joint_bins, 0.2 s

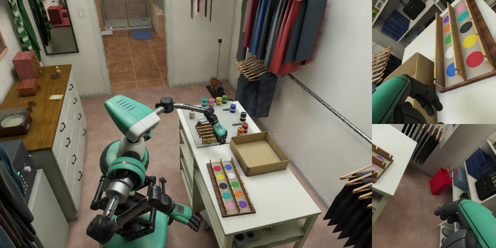R joints -61 76 116 108 97 -95 6, 377 -491 285, 0 0 -100, 100 0 0, 96, tips 15 -12 123, 21 106 124, 4 106 125, -13 107 122, -28 104 102. L joints 101 63 -81 94 99 -57 -30, 606 242 111, 18 6 -98, -56 83 -5, 16, tips 15 -31 124, 24 -62 125, 6 -63 125, -10 -40 66, -22 -39 60. Torso joints 168. Base. Camera 401 -1135 1293, -2 80 -60, 100 2 0

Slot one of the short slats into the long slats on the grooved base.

128 128 128 128 128 128 128 255 128 128 128 128 128 128 128 128 128 128 128 128 128 128 128 118 145 138 122 156 116 69 44 128 128 128 128 128 128 128 128 128 128 128 128 128 128 128 128 128 128 128
